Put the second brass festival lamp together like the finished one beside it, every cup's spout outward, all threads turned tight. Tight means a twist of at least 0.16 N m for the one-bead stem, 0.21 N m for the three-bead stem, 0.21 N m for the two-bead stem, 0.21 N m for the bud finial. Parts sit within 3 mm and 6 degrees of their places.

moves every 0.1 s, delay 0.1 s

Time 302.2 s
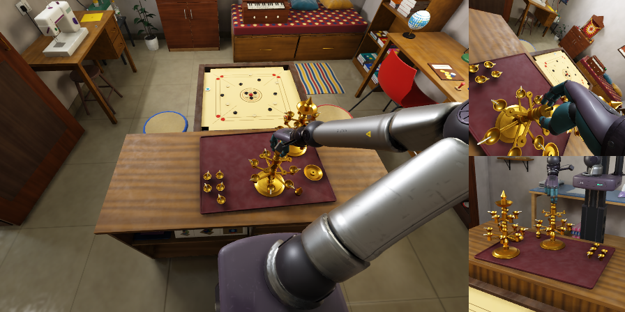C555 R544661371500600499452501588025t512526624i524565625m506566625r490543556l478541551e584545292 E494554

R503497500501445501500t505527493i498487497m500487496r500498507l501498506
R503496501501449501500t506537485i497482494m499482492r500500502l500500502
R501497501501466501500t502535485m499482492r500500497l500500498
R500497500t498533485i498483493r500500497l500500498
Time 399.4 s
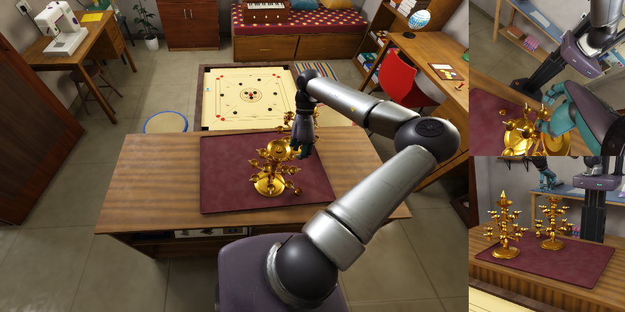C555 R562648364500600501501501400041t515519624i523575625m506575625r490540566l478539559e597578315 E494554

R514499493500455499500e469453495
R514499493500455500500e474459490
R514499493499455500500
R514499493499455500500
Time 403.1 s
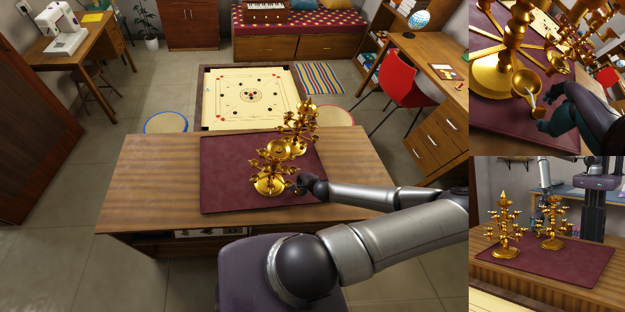C555 R577716358500600500505500600041t515519624i523575625m506575625r490540566l478539559e618599286 E494554

R500514499e503518496
R499514499
R499514499t500505500i500498500m500497500r500500499l501500500
R499513500t500502500m500498500r499500500
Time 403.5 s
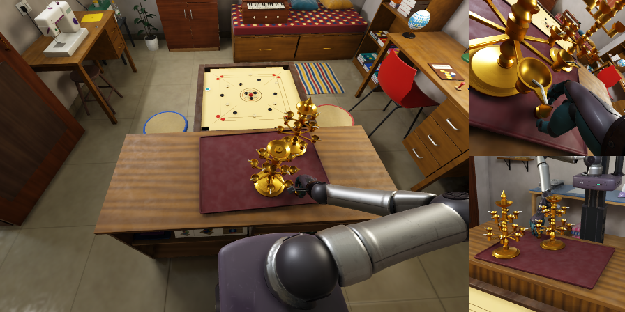C555 R577721358500600499505501600041t515519624i523575625m506575625r490540566l478539559e619605285 E494554

R500509500t500507499i500497500m500497499r500500499
R499505499t500499500i500499500m501500500r500500501
hold
Rt500502500i500496500m500496500
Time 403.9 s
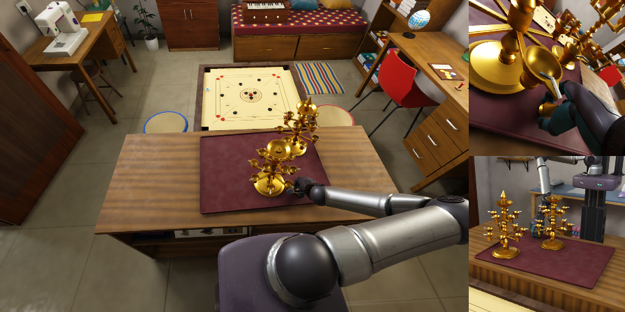C555 R577725358500600500505500600033t515524624i523572625m506572625r490540566l479539559e619609285 E494554

hold
Rt500504500i500496500m500495500
R500500500t500503500i500496500m500496500
Rt499503500i500496500m500496500
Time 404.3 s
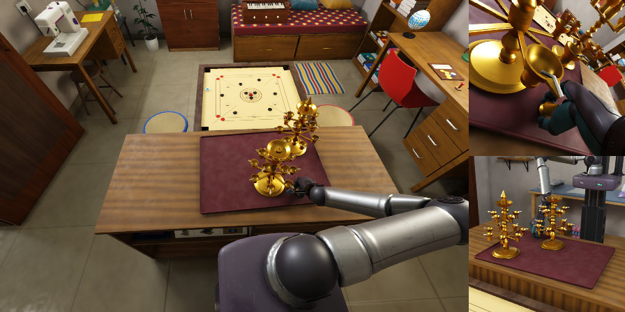C555 R577725358500600500505500600028t516525624i523568625m506568625r490540566l479539559e619609285 E494554

Ri500496500m500496500
Rt500499500i500501500m500501500
Rt501507498i500498499m500497499r500500499
Rt502516496i499494498m499494497r500500497l500500498
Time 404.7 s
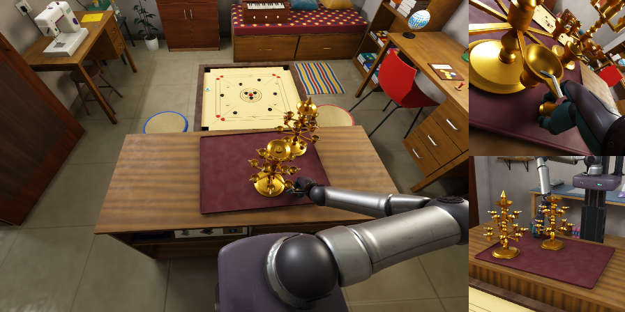C555 R577725358500600500505500600025t515526624i524565625m507566625r490540566l479539559e619609285 E494554

Rt502521494i499490497m499490496
Rr500500497l501500497
Ri499490497r500500497
Rr500500497l501501498
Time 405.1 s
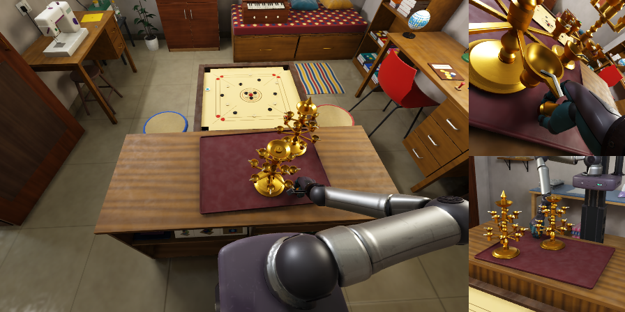C555 R577725358500600500505500600021t516529624i524565625m506565625r490540563l479539556e619609285 E494554

Rr500500497l500500498
R499499499r500500497l500500498
hold
Rr500501497l500501498
hold
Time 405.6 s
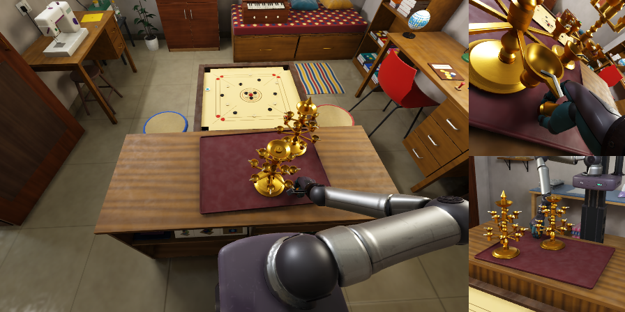C555 R577725358500600500505500600021t516529624i524564625m506565625r490540559l479539554e619609285 E494554

hold
R499487500500501500500r500501499l500501499
R500473500500502500500
R500454500500503500500e495453501
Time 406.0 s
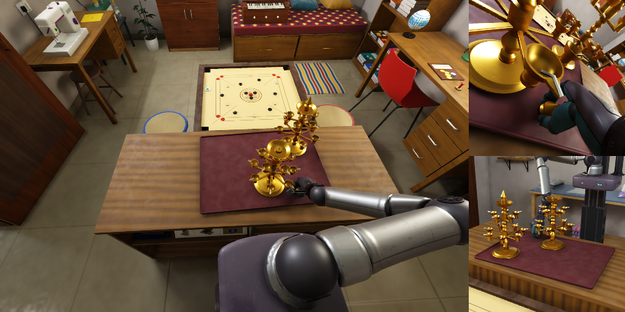C555 R577725358500600499505501600021t516529624i524564625m506565625r490541557l478541552e619609285 E494554

R499441499500504500500t501519494r499501499l500501499e491440499
R499432499500504500500e485430497
R499429499500505500500e479424495
R499428499500505500500e471421493
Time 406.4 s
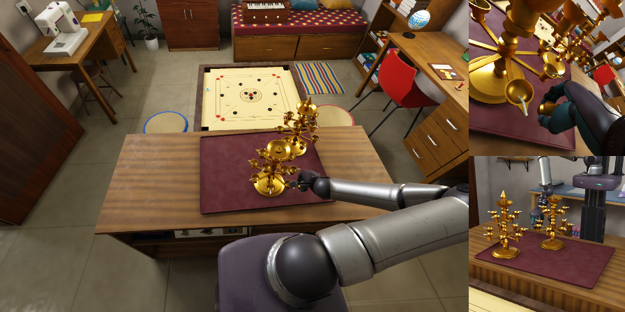C555 R577708358500600500509500600021t515529624i524564625m506565625r490542556l478542551e617591285 E494554

R499428499500505500500e462419492
R499429499500504500500e452418490
R498429499500505500500e441418490
R495429500499506500500e428420490
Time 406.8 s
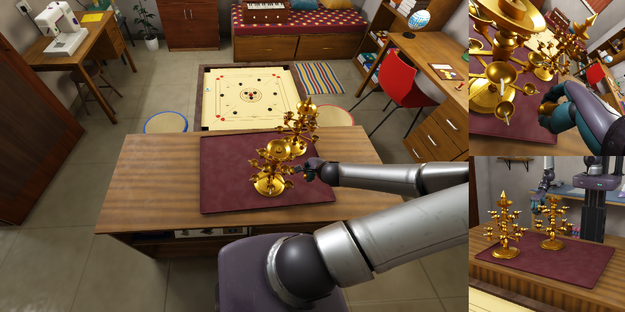C555 R578684358500600500515500599021t515529624i524564625m506565625r490542556l478542551e606564282 E494554

R490431502499508500500e414424494
R482439506500511500500e408435501
R474448510500514500500e406449506
R465457514501518500500e417464507
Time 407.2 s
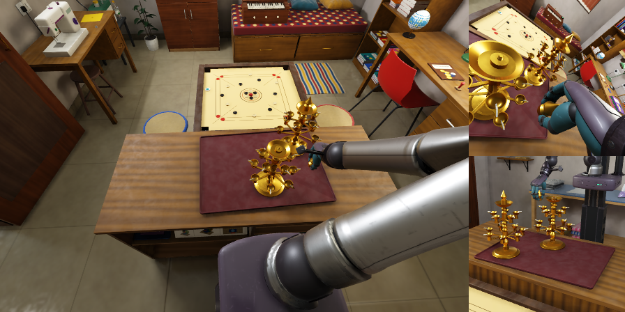C555 R575661359500600499523501597021t515529624i524564625m506565625r490542556l478542551e580538280 E494554

R455465519501522500500e437479508
R446473521501525500500
R441482521500527500500
R444491519500525500500
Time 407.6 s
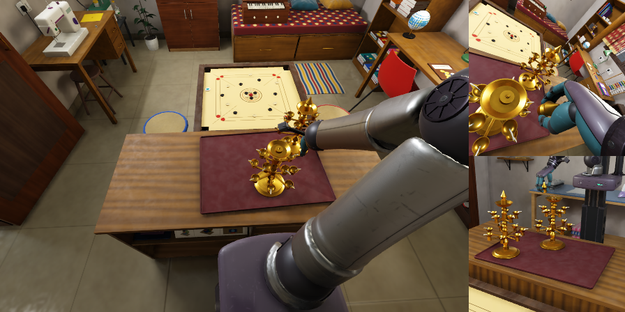C555 R562649365500600500545500589021t515529624i524564625m506565625r490542556l478542551e557529283 E494554

R454500515500520500500
R470505509500514500500
R485504504
R495502501
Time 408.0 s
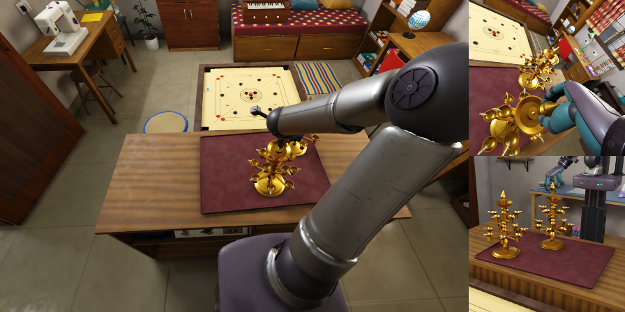C555 R545647371500600500566500575021t515529624i524564625m506565625r490542556l478542551e554531293 E494554

hold
hold
hold
hold
hold
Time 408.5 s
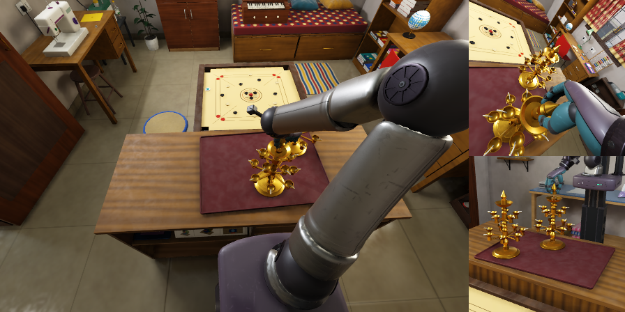C555 R544648371500600500568500573021t515529624i524564625m506565625r490542556l478542551e554532295 E494554

hold
R502499499
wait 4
R500499498
R499500498
R499502498
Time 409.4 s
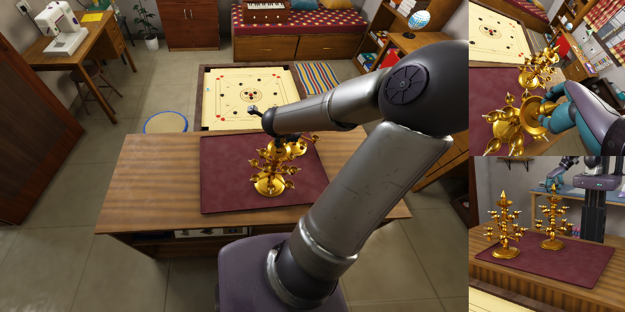C555 R544648371500600500568500573021t515529624i524564625m506565625r490542556l478542551e554532295 E494554

R499503499
R500504499
R500504499
R500505498
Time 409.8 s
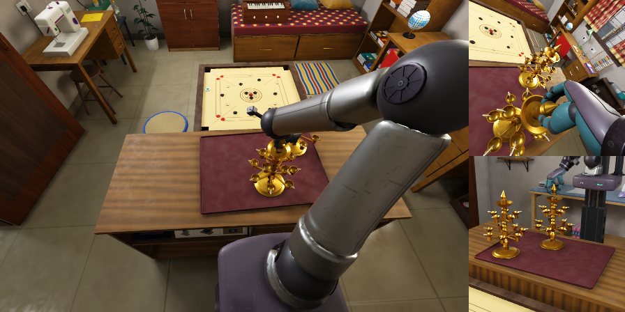C555 R544649371500600500568500573021t515529624i524564625m506565625r490542556l478542551e555533296 E494554

R500505499
R500505499
R501504499
R501503499
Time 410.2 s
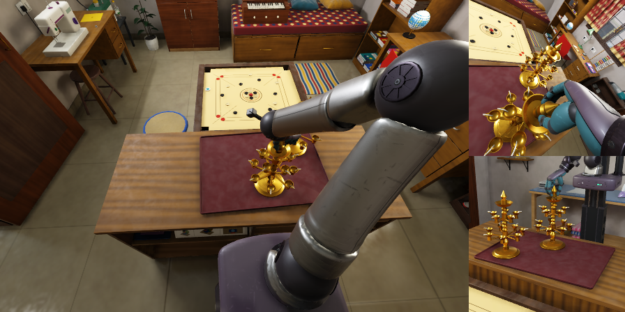C555 R544651371500600500568500573021t515529624i524564625m506565625r490542556l478542551e555533297 E494554

hold
hold
hold
R501500499500522501500
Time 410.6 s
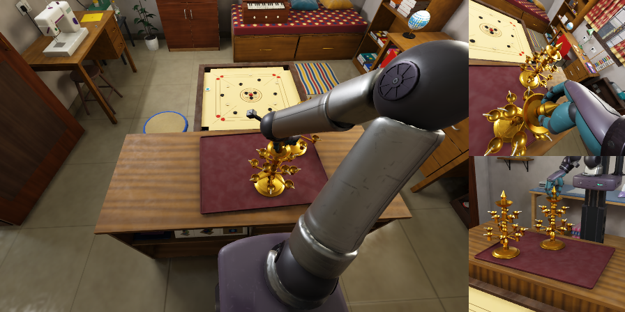C555 R544652371500600500568500573021t515529624i524564625m506565625r490542556l478542551e555534298 E494554

R501500500500544501500t502520493i498490497m500490496r500501500
R501500500500562500500
R501500500499567500500
R501500499499569500500
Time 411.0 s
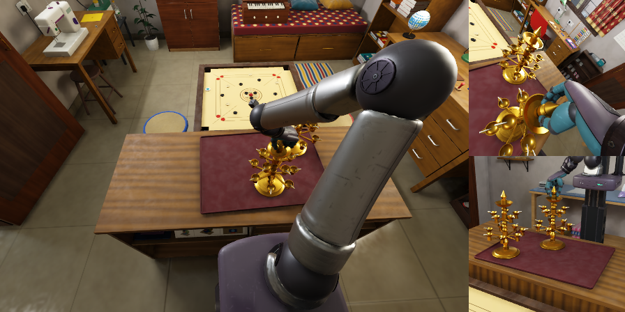C555 R544652372499600501594501533021t514528624i523563624m506565624r490543556l478542551e554537305 E494554

R501500498499569500500t504521494
R501500498499570500500
R501500498499569500500
R501500499499569500500
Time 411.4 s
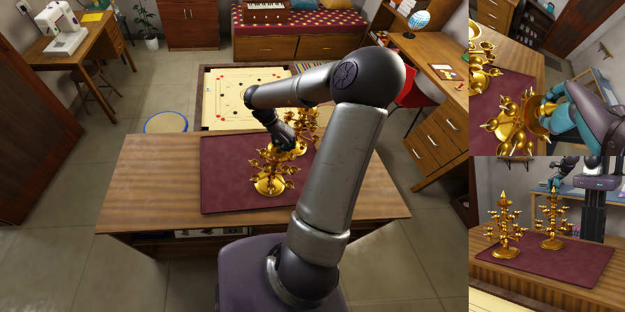C555 R544652371499600501589501455021t514528624i523563624m506565624r490543556l478542551e551545318 E494554

R501500499499569500500
R501501499500570500500e524524515
R501501499500569500500e543526508
R501501499500569500500e561529499
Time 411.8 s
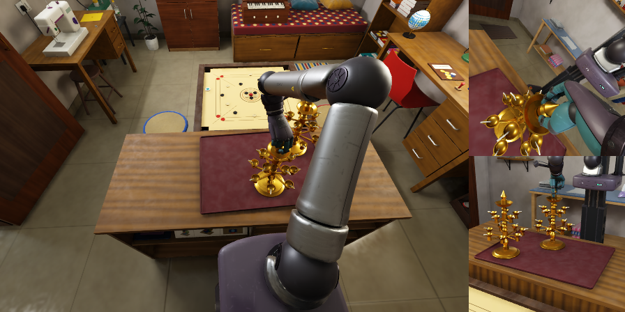C555 R544652371500600501530501405021t515529624i523564625m506565624r490543556l478542551e554553325 E494554

R502501498500569501500e572530489
R501501498500570501500e576530478
R501501498500570501500e576529467
R501501498500570501500e573528457
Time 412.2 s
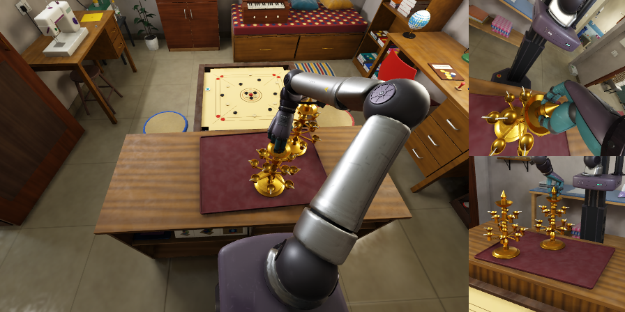C555 R544652371501600500453501412021t515529624i523563625m506565624r490543556l478542551e575562323 E494554

R501500498501570501500e569527449
R501500499501570500500e563526442
R500501499501570500500e555524439
R500500499501570500500e542516440
